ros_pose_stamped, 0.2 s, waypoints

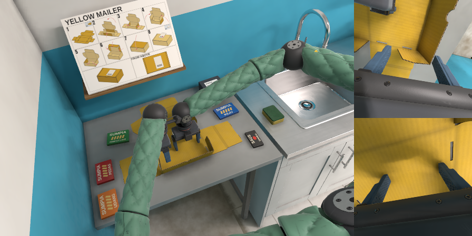R 735 291 15, 0 0 -100, -20 -98 0, 98. L 690 423 118, 0 0 -100, -98 19 0, 84. Base. Camera 69 628 956, 64 -29 -71, -52 -84 -12
right_pose: {position: {x: 0.7354, y: 0.2906, z: 0.0149}, orientation: {x: 0.995, y: -0.103, z: 0.002, w: 0.002}}
right_gripper: {position: 0.0983}
left_pose: {position: {x: 0.6905, y: 0.4227, z: 0.1176}, orientation: {x: 0.636, y: -0.772, z: 0.001, w: 0.001}}
left_gripper: {position: 0.0841}
base: {forward: 0.0000, left: 0.0000, turn_left: 0.000}

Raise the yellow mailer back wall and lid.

right_pose: {position: {x: 0.7344, y: 0.2904, z: 0.0038}, orientation: {x: 0.995, y: -0.100, z: -0.002, w: 0.019}}
right_gripper: {position: 0.0994}
left_pose: {position: {x: 0.7510, y: 0.4302, z: 0.1188}, orientation: {x: 0.636, y: -0.772, z: 0.001, w: 0.000}}
left_gripper: {position: 0.0930}
